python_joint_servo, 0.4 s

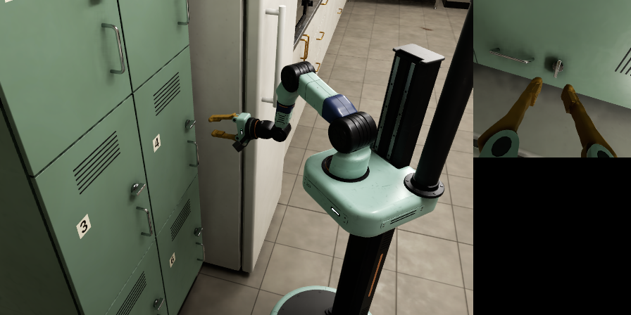R joints 86 67 106 -36 -74 -84, 219 -438 905, 62 -77 -17, 9 -15 98, 36. Torso joints 722. Camera 676 606 1597, -37 -72 -58, -89 45 0
arm.servo_j([1.496, 1.167, 1.850, -0.621, -1.294, -1.469])
arm.gripper.move(0.036)
torso.move(0.722)

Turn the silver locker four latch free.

arm.servo_j([1.490, 1.383, 1.552, -0.707, -1.408, -1.429])
